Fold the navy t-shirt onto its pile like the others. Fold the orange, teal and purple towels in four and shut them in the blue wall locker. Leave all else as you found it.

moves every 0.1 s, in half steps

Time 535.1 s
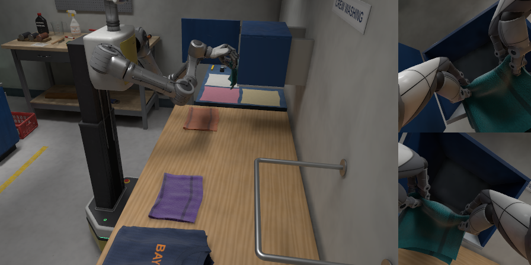C530 R552643674560580503580441487004t516537635i526556636m507559637r489552632e480651596 L557643705581555479444583502004t516462635i526444636m507441636r489445631e442697732

R543500492500502506500t505539482i493478490 L541500494t505462483
R543500494500500506500t505539482e510478502 L543500494501500504500t505462483
R543500492501500504500t505539482e510476502 L543500494502500507500t505462482
R544500490501500504500t505540482e507480504 L543502494502500507500t505462482
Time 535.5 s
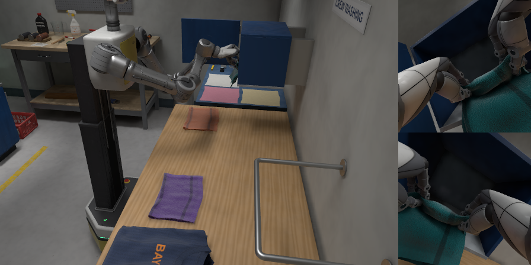C530 R562644673556583502582445485004t516537635i526555636m507559637r489552632e482647598 L566644704578559479440580502004t516463635i526444636m507441636r489445631e450694731

R544502490500498506500t505540482e507482506 L543504492500500506500t505462482
R544504490500498506500t505540482e507482506 L543502492500500506500t505462482
R544502490501500504500t505540482e508478508 L543502492503500505500t505462482
R544502490503500505500t505540482 L541504492503500505500t505462483
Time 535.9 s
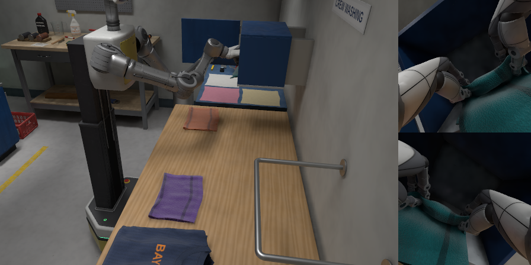C530 R572645671552585503585449486004t516536636i526555636m507559637r489552632e483643599 L576645702575563480437577503004t516463635i526445636m507441636r489446631e458690730

R544502490502498507500t505540482 L541504492500500506500t505462483
R542502490500498506500t505540482e508472508 L543502492500500506500t505462483
R542504490501498504500t505540482e515460506 L543504492502500507500t505462483
R544504490501500504500t505540482e512458509 L541504492503500505500t505462483
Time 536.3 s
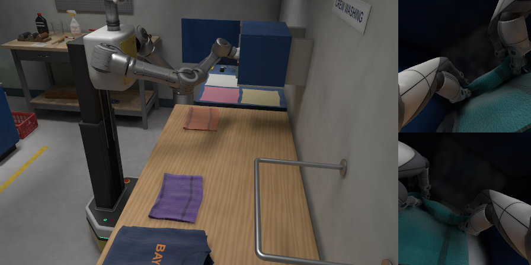C530 R581647670548588504587453486004t516536636i526555636m507559637r489552631e485637601 L586647701572567480433574504004t516463635i526445636m507441636r489446631e466685729

R544502488500500506500t505540482 L541504492501500504500t505462483
R539502491500498506500t505540482 L539504491500500506500t505462483
R535502492501498504500t505540482e506462516 L537502493t505462483
R527502492501500502500t505540482e507462512 L528502495501500502500t505462483
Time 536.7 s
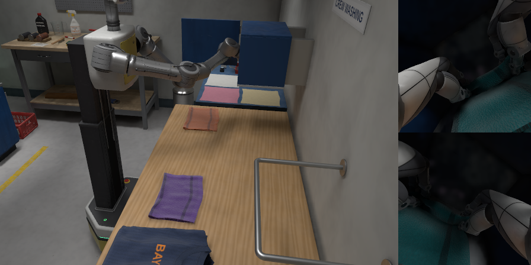C530 R590648669544590504589457486004t516536636i526555636m507559637r489552631e487630604 L595648700569569480430571504003t516463635i526445636m507442636r489446631e472681727

R518498492t505540482e504472509 L516502494501502502500t505462483
R508498494t505540482e502486509 L507500496t505462483
Rt505540482 Lt505462483
Rt505540482 L498498500t505462483
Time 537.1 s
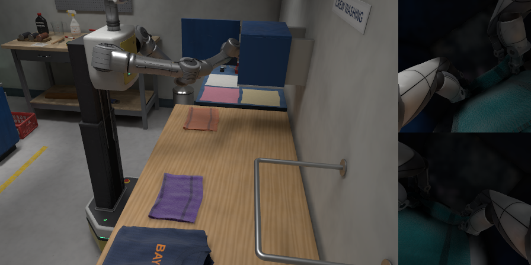C530 R593648668543590504589457486004t516536636i526555636m507559637r489552631e488626604 L598649699568570480429570505003t516463635i526445636m507441636r489446631e474679727

Rt505540482 Lt505462483
Rt505540482 Lt505462483
R499498498t505536484i494482491m499489494r500502500 L500498500t504466485i495519492m499510495r500501499
R503496497500500498500t502518493i498497498m500500497r500512501 L502496499500498498500t501484494i499502499m499499498r500492500
R505494495499500496500t499496498i499516501m500511498r500522500 L507492498501498496500t499505498i500487500m499488499r500486500
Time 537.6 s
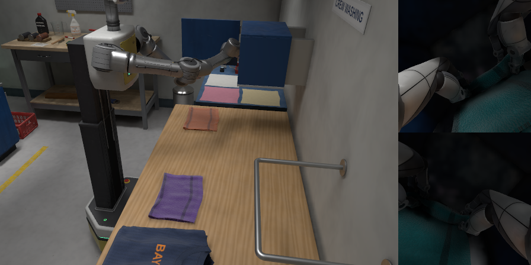C530 R594648668544590505589457486005t516537635i527557636m507560636r489555632e488626605 L598649699569570480429571505004t516462635i525444636m507440636r489443631e474679726

R507494496499500496500t498488499i498515499m500516499r500522500e498490508 L507492496500500494500t498513499i500481500m500483499r500483501
R507494498499500496500t498485499i499518498m499515499e500486508 L505490495t498515499i499480498m500484499r500487500
R505492497501500496500t498488500i498512498e500486506 L505492497499500496500t498512500i499487498m500492500r500490500
R503492495501500496500t499496500i499506500m500503500e500492508 L505490497500498494500t499506500i500496499m500498500
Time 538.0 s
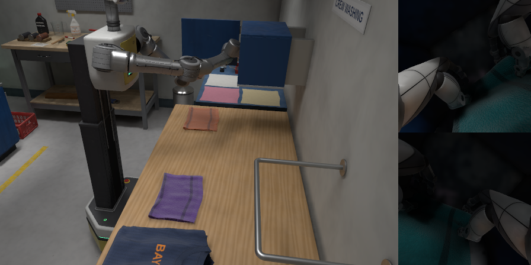C530 R596648668547588504588454486037t514524634i525577635m506578635r489577632e488624605 L600647699571568480432573505036t514475633i524423635m506422635r489425631e475679725

R505490495500500494500t500500501i500500501m500499501e499494512 L505490497r500498500
R505494497500500494500t500503500i500501500m500501500r500499500e499496514 L505492497499500496500m500501500
R505494497499500496500t501508499i500499500m500499500r500497500e499490512 L504492499500500494500
R505494497499500496500t500501500i500499500r500501500e500488510 L504492499500500494500t500499500
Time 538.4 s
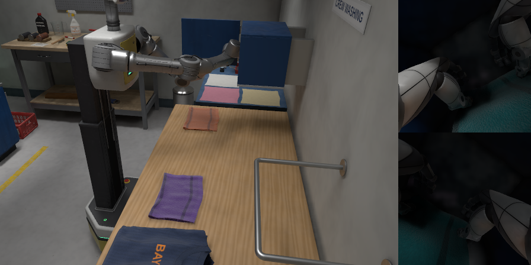C530 R598647668550587503586451486036t515526634i525578635m506578635r489576632e488623605 L602646699574565480435576504039t514478634i525423635m506423635r489423631e476679724

R503492495501500494500e502490509 L505492497499500496500t500498500
R501492496501502494500e500492510 L503492497499500496500t500498500
R501494496499500496500e499498514 L501494496499498496500t500498500
R499496498499500498500t500499500 L499496498499498496500
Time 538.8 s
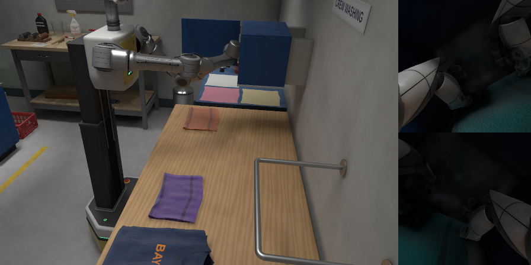C530 R600645667553585503584448486035t514525634i525577636m506577635r488578632e488621605 L604645699576562480437577503037t514476634i525423635m506423635r489423631e476679722

R496498499500500498500 L498496500
hold
hold
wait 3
R495496497
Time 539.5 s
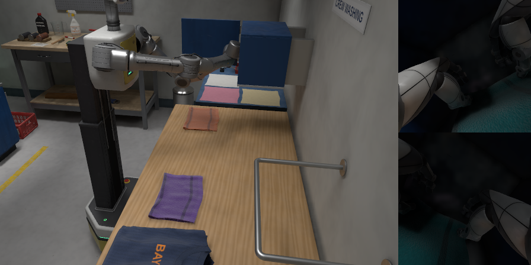C530 R600646667554584503584447486036t514525634i525577636m506577635r488578632e488621606 L604645699576561480438578503036t514475634i525423635m506423635r489423631e476679722

hold
hold
R495498497
hold
R495496497t500502500i500498500m500499500r500497500 L497496497m500501500r500502500
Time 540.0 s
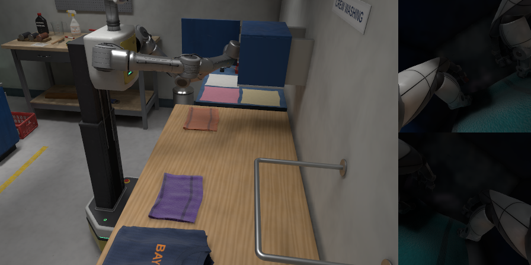C530 R600645667554584503584447486036t514525634i525577636m506577635r488578632e488621605 L604645699576561480438578503036t514475634i525423635m506423635r489423631e476679722

R488492497m501500500 L492492498t500497500i500503500m500503500r500503500
R480486499t501509498i500495499m500498499 L484488498t500494499m500502500r500504500
R465478501500500498500t500502500i500498500m500497500 L469480500500500498500t500500501i500500501r500501500
R451470504t500504499i500497499m500499500 L456474503t500500501i500501500m500501500
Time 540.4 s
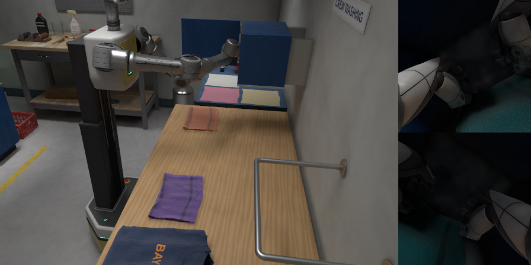C530 R595642668554584503583446485027t515530634i525573635m506575635r488575632e489621601 L600642699577561480438579503032t515473634i525424636m506425635r489426631e475680723

R439470505499500498500t499497501i500501501 L441472504500500498500t500493499i499505499m500503499r500503500
R428474507i500501500m500499500e505500472 L433476504t500499500i500502500m500501500r500499500
R423482510e502500474 L428480507r500499500
R423486510e501502480 L423484510
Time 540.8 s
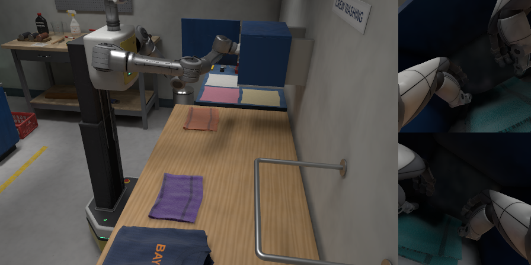C530 R581637670556583503583445486029t515528634i525574635m507574635r488575632e490621594 L586638701577560480439579503028t515471634i525427636m506427635r489426631e468684727

R421490509e500508484 L421488509
R420494507e500510485 L422492507
R421498501 L421496503
R422500497499500504500 L422498497
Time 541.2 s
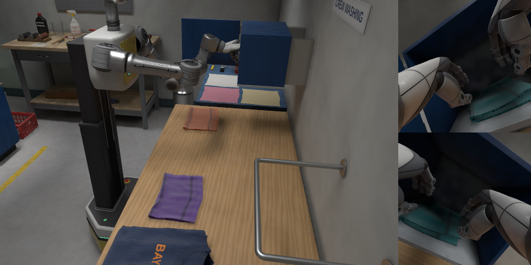C530 R564636671555583503583445486029t515528634i525574635m507573635r488575632e490624589 L569637702577560480439579503029t515472634i525427636m506427635r489425631e459689731

R429504495 L430502493500502502500
R438506493 L440504491
R454504493e498508491 L456504493
R472502495e500500498 L472502495501500502500
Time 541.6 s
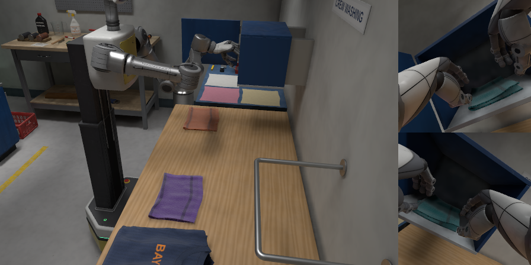C530 R553637670555584503583446486029t515528634i525574635m507573635r488575632e489627586 L558638701577561480438579503029t515472634i525427636m506427635r489425631e451693732

R486502497 L486498497
hold
R499500498501500502500 L499498498
R497498497 L497498497
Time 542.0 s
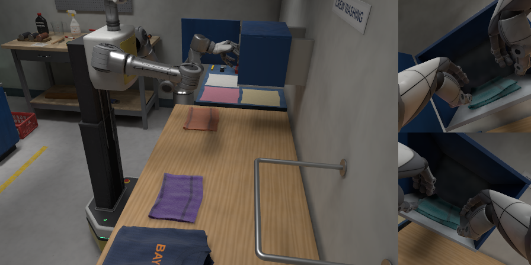C530 R552638670553584503584447486029t515528634i525574635m507573635r488575632e489627586 L557638701576562480438578503029t515472634i525427636m506427635r489425631e450693732

hold
hold
hold
R498498500
R500498500
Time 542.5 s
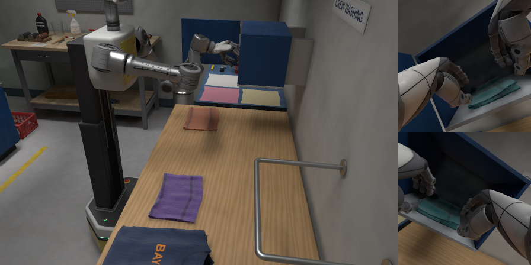C530 R552638670553585503584448486029t515528634i525574635m507573635r488575632e489627586 L557638701576562480438578503029t515472634i525427636m506427635r489425631e450693732

hold
hold
hold
B496501500
B484504500
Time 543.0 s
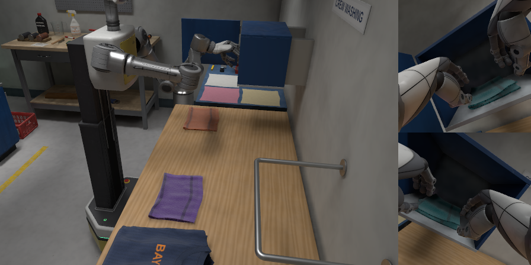C530 R552638670553585503584448486029t515528634i525574635m507573635r488575632e489627587 L557638701576562480437578503029t515472634i525427636m506427635r489425631e450693733

B469508500
B458510500
B457510500
B465508500
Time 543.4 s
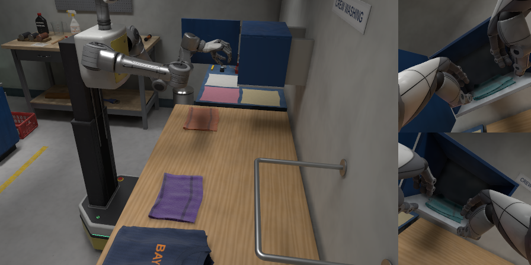C530 R536637677554584503584447486029t515528634i525574635m507573635r488575632e474627593 L541637708576561480438578503029t515472634i525427636m506427635r489425631e435694739

B480505500
hold
hold
R505504495500500500500
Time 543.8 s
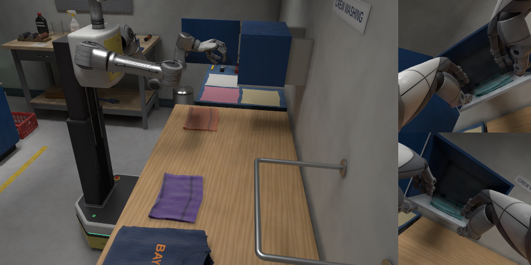C530 R533638678553585503584448486029t515528634i525574635m507573635r488575632e469627594 L538639709576562480437578503029t515472634i525427636m506427635r489425631e431693740

hold
hold
hold
hold
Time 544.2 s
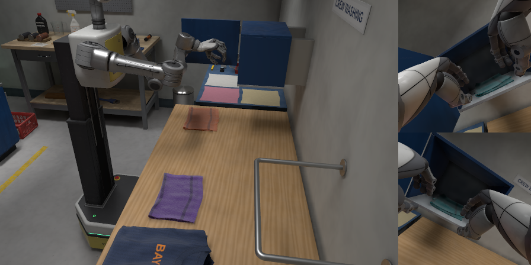C530 R532637679554584503584447486029t515528634i525574635m507573635r488575632e469627595 L536638710576561480438578503029t515472634i525427636m506427635r489425631e430693741

hold
hold
Rm500501500
R496498499500500498500t499496500i500504500m500504500r500504500 L497500497500500498500t499503500i500496500m500496500r500497500
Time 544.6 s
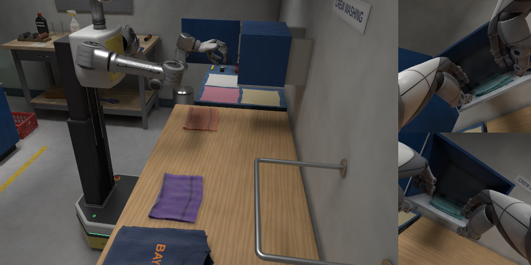C530 R533638678554584503584447486029t515528634i525574635m507574635r488575632e469627595 L538638709576562480438578503029t515472634i525427636m506427635r489425631e431693741

R503502497499500496500t499493500i500507500m500508500r500507500 L503504497499500496500t499507500i500493500m500493500r500493500
R514510493500500494500t498490499i500510500m500510500r500510500 L515514491500500494500t498510500i500490500m500490500r500491500
R523518491500500492500t498489499i500511500m500511500r500511500 L524522487498498491500t498511500i500489500m500489500r500490500
R527522490500498490500t498489500i500511500m500511500r500511500 L530528487497498489500t498511500i500489500m500489501r500489500
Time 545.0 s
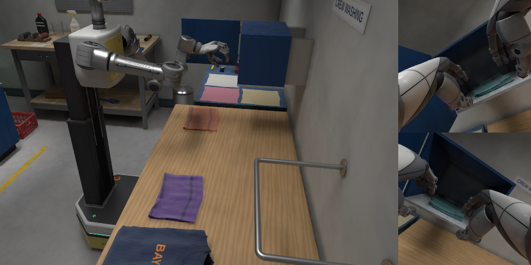C530 R536640678557582503581444486050t513518634i525584635m507585635r488585632e469629594 L541641708579558480441581502049t513482634i525416636m506416635r489416631e429695737

R529526491499498487500t498489500i500511500m500511500r500511500 L532532487497498487500t498511499i500489499m500489500r500489500
R529526493500498485500t498489500i500511500m500511500r500511500 L532534487498500485500t498511500i500489500m500489500r500489500
R528528495500500485500e496512499 L532534487498500485500t499508500r500492500
R531530493500500490500 L532536487499498489500
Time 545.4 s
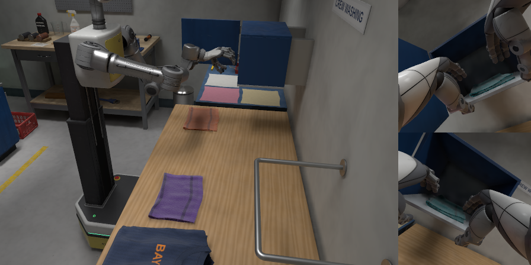C530 R543646677565576503576436487077t511505634i525598635m507598635r488599632e468632593 L549648706584550479449586500076t511495634i525403636m506403635r489402632e426699729

R531532493500498494500 L532538487500498494500
R531536493 L532540487499500496500m500499500
R530540495500500498500 L532540489
R530534497 L533534492
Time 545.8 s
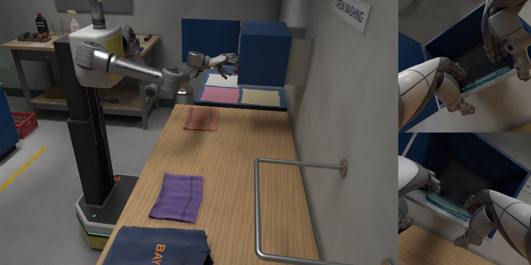C530 R551654676567574502574434488079t511504634i525599635m507599635r488600632e467635594 L556657703586547479452588500079t511497634i525402636m506401635r489401632e426699722

R532526498e499504512 L535526492
R537514493e501496513 L537516493
R541504492e500494515 L541506494
R539500491e501494519 L539500493
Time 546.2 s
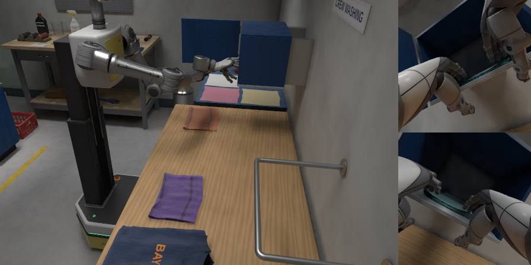C530 R560659675567574502574434487079t511503634i525599635m507599635r488600632e467635597 L565662702586547479452588499079t511497634i525402636m506401635r489401632e432697719

R536500495e501494519 L534498494
R526498496 L526498496
R516498496 L515498498
R509504496 L509504498
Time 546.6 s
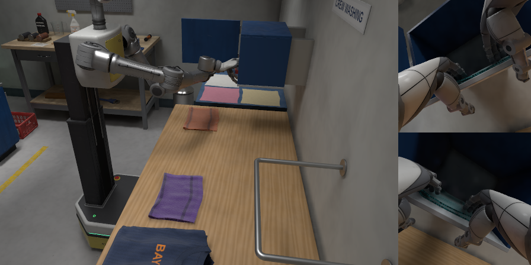C530 R566659674567574503574434487079t511503634i525599635m507599635r488600632e467634600 L572662702586547479452588499079t511497634i525402636m506401635r489401632e437695718

R505510495 L505510497
R500514498 L500514498
R499514498 L499512498
R498510500 L499508498
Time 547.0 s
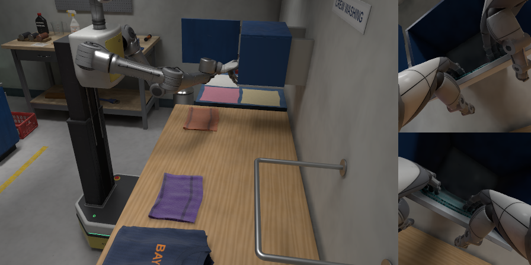C530 R567662674567574503574433487080t511503634i525600635m507600635r488601632e467636601 L572665702586547479452588499080t511497634i525401636m507401635r489401632e437695717

Rm500498501r500498499
R499504498
Ri500498501m500496501 Lm500502500
hold
Rt500503500i500496500m500497500r500496501 L498498500r500501500
R494504499t501506500m500495500r500493501 L494498500t501497500i500504500m500505500r500504500
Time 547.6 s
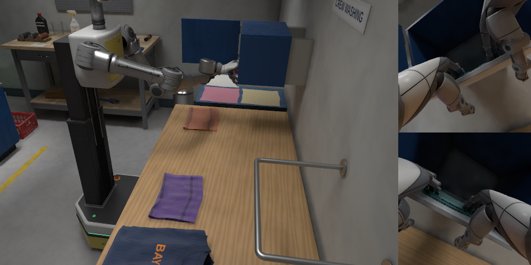C530 R567662674568574502573433488080t511504634i525599636m507601635r488600631e467636601 L572665702586546479452588499080t511497634i525401636m507400635r489401632e437695717

R488502499i500496500 L488498499
R484500498t501505500i500494500r500495500 L485496500i500504500m500505500r500505500
R484500498t501505500i500494500m499500500r500495500 L484494500t501497500i500505500m500505500r500505500
R484500500t501505500i500495500m500501500r500495500 L483492502t501497500i500505500m500505500r500505500
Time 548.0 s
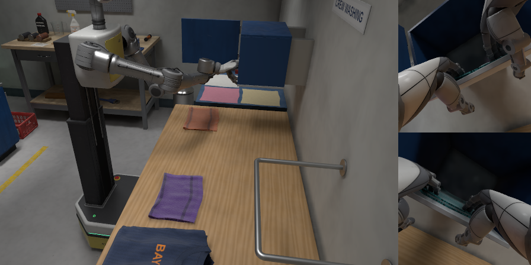C530 R565662674568574503573433488071t512510634i525595635m507600635r489597631e467637600 L570665702586547479452588499074t511493634i525404635m507403635r489405631e435696718

R484500500t501505500i500494500r500495500 L483492502t501497500i500505500m500505500r500505500
R484498500i500494500r500495500 L485492500t501497500i500505500m500505500r500505500
R485496500t501503500i500494500r500495500 L485492500t501496500i500505500m500505500r500505500
R486496499t500503500i500494500r500495500e501494496 L484492500i500505500m500505500r500505500
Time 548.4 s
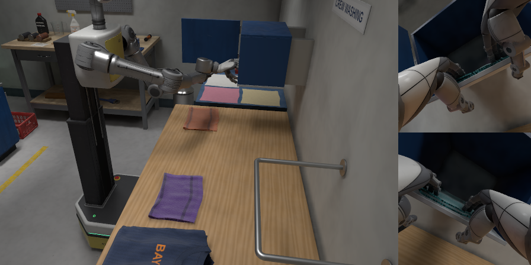C530 R562661675567574503573433488064t513515634i525591635m507601635r489594631e467637598 L567664702586547479452588499065t512489634i525409635m507407635r489410632e433697719

R484496498i500494500r500495500 L484492500t501496500i500505500m500505500r500505500
R484494498t500503500r500495500 L485492500t501496500i500505500m500505500r500505500
R484496498i500495500r500495500 L485492500t501496500i500505500m500505500r500505500
R484496500t500502500i500495500r500495500 L485492500t501496500i500505500m500505500r500505500
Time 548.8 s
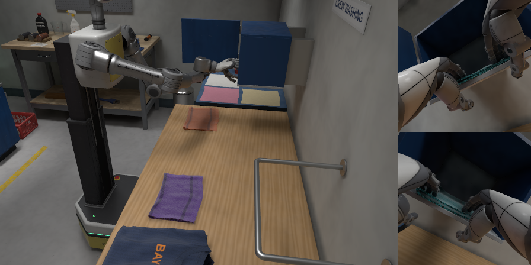C530 R559660675567574503574433488059t513518634i525587635m507601635r489590631e467636597 L564662703586547479452588499055t513485634i525414635m507413636r489416632e431698720

R484496500t500502500i500495500r500495500 L484492500t501496500i500505500m500505500r500506500
R485494500t500502500i499495500r500495500 L484492500t501496500i500505500m500505500r500506500
R485494500t500502500i499495500r500495500 L485492502t501496500i500506500m500506500r500506500
R484494500t500502500i500495500r500495500 L485492502t501496500i500506500m500506500r500506499
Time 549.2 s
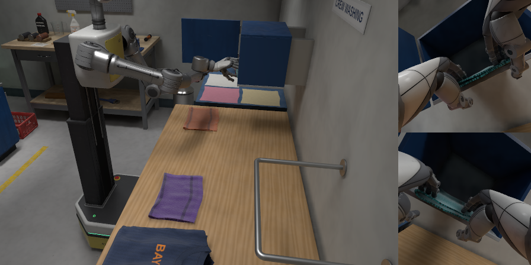C530 R557659675567574503574434487055t514520634i525583635m507601635r489586632e467637596 L562661703586547479452588499045t514480634i525420636m507418636r489422632e429699721

R484494498i500495500r500495500 L485494500t501496500i500506500m500506500r500506499
R488494497t500502500i500495500r500495500 L488492499t501496500i499506500m500506500r500506500
R494494499t500502500i500494500r500495500 L492492498t501496500i499506499m500506499r500505500
R498494500i500494500r500494500 L496494499t501496500i500507499m500506499r500505500
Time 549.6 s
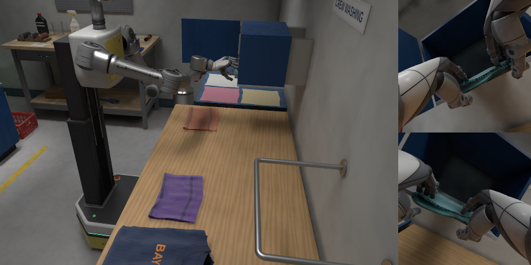C530 R555659676567574503574434487051t514522634i525578636m507601635r489581632e467637595 L559660704586547479452588499033t514475634i525427636m507425636r489428632e428699722

R500494498t500502500i500494500r500494500 L500494500t501496501i500506500m500506500r500506500
R502494499t500502500i500494499r500494500 L500492498t501496500m500505500r500506500
R503494497t500502500i500493499r500494499 L500492498t501495500i500505500m500506500r500506500
R503492497t500502500i500494499r500494499 L500490498t501494500i500506500m500506500r500506499
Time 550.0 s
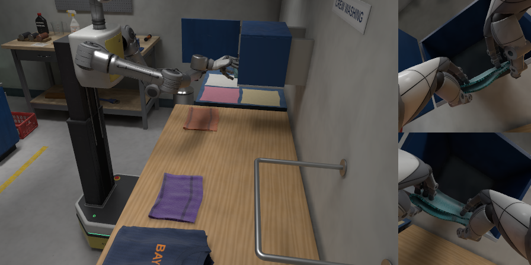C530 R555658676567574503574434487045t514524634i525572635m507601635r489575632e467636596 L560659704586547479452588499023t515470634i525432636m507430636r489434632e429699722

R501492496t500502500i499495500r500494500 L500490498i500506500m500506500r500506499
R500492498t500502500i499496500r500495500 L500490498t501495500i500506500m500507499r500506500
R499492498t500502500i500496500r500495500 L499490498t501495500i500507499m500507499r500505500
R499492498t500503500i500495500r500494500 L499492498t501495500i500507500m500506500r500505500
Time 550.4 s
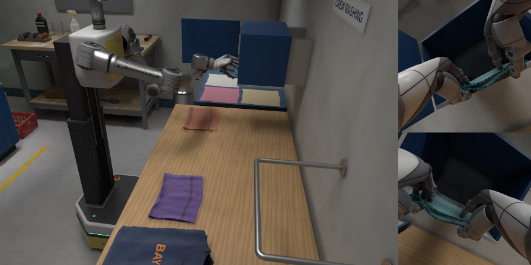C530 R556656675567574503574434488041t515527634i525567635m507601635r489569632e467636596 L560657704586547479452588499009t516464634i525439636m507437636r489441632e430698722

R497494497i500495500r500494500 L498494500t501495500i500506500m500506500r500506500
Rt500503500i500495500r500494500 L496496499t501494500i499507499m500506499r500505500
Rt500503500i500495500r500494499 Lt501493500i499507498m499507499r500505500
Ri500494500r500493499 L499498498t501496499i499505499m499508499
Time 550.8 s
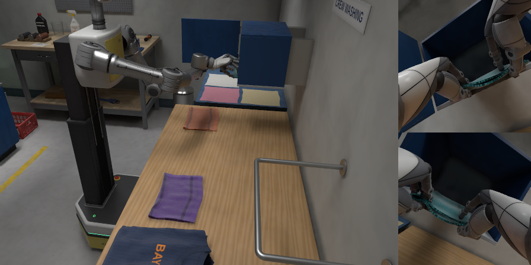C530 R556656675567574503574434487035t515530634i525561636m507601635r489563632e467635596 L560656704586547479452588499004t516463636i526443637m507442637r489446632e430698722

R499498498t500503500i500494500r500494499 Lt501494498m499503498r500502499
Rt500503500i500493499r500494500 Lt502480494i497512496m500507496
Ri500493498r500494500 Lt504467487i495517492m499509494
Rt500503500r500494500 Lt505459482i494522490m499513494
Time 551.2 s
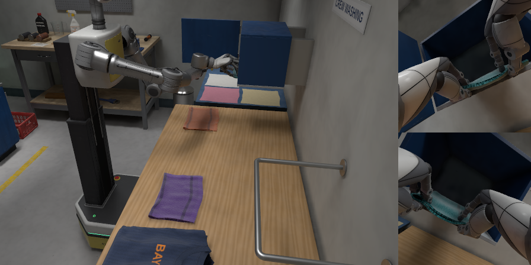C530 R556655675567574503574434488029t516532634i526555636m507601635r489558632e467635596 L560656704586547479452588499002t516462636i527446636m507443636r489448632e430698722

Rt501503500r500493499 Lt505460481m499513493
Rt501504500i499497499 Lt505460481i491517492
Rt501504500r500497498 Lt505460482i493519491
Rt501505500 Lt505461482
Rt501505500 Lt505461481
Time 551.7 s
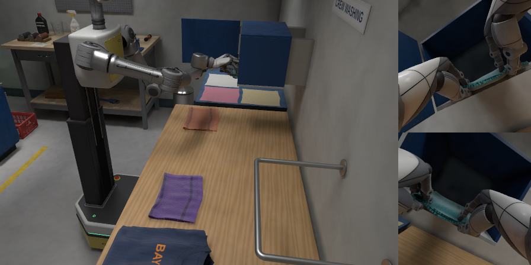C530 R556655675567574503574434488026t516535635i526554635m507601635r489555632e467635596 L560656704586547479452588499000t517461635i526446636m507443636r489448632e430698722

Rt501506500i499500500 Lt505461482i493521490
Rt501504499i499502500m500499500r500501499 Lt505461482
Rt505525491i499505501m500488500r500499498 Lt505461482
Rt505526490i499503500m501491502r500498497 Lt505461482
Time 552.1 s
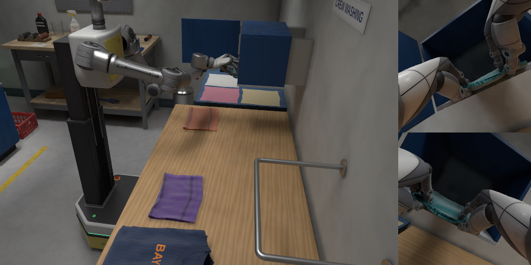C530 R556655675567574503574434488021t517540634i526559636m507598635r489556631e467635596 L560656704586547479452588499000t517461635i526446636m507443636r489448632e430698722

Ri499499499m500486498r500496497 Lt505461482
Rm500486497r500495496 Lt505461482
Ri498491497m499486497r500495496 Lt505461482
Ri498490497m499487496r500495496 Lt505461482
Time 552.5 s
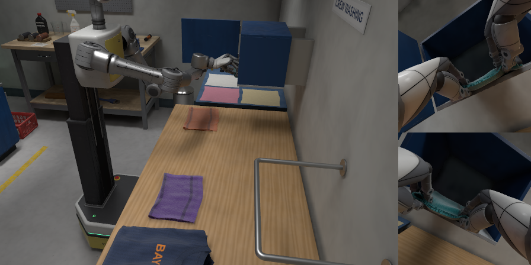C530 R556656675567574503574434488006t519551631i526566638m507580633r489552627e467635596 L560656704586547479452588499000t517461635i526446636m507443636r489448632e430698722

Rm499487495r500496496 Lt505461482
Rm500487495r500496496 Lt505461482
Rm500488494r500497497 Lt505461482
Rm500488494 Lt505461482
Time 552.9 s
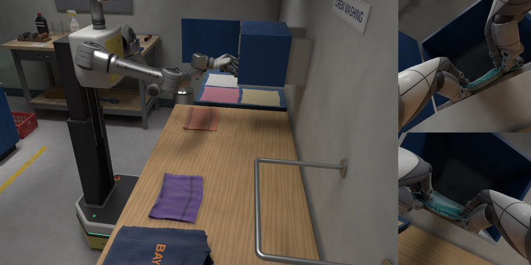C530 R556656675567574503574434487000t519551631i526566638m506568630r489548623e467635596 L560656704586547479452588499000t517461636i526446636m507443636r489448632e430698722

Rm499488494 Lt505461482
Rm499489494 Lt505461482
Rm499489493 Lt505461482
Rm500489493 Lt505461482
R499496498m500489493 L498498500t505461482
R499494498m500489493 L498494500t505461482
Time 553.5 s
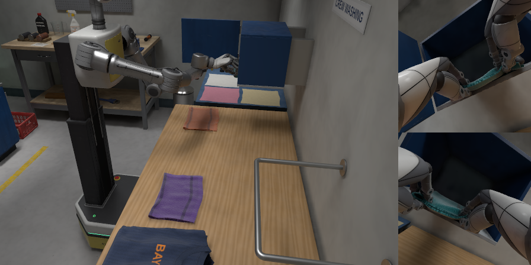C530 R556655675567574503574434487000t519550631i526566638m506565628r489547622e467635596 L560656704586547479452588499000t517461636i527446636m507443636r489448632e430698722

R499490498e502490500 L500488498t505461482
R499484498e504486501 L502478499t505461482
R499476498m500489493 L502470499t505461482
R501472496 L503466497t505461482
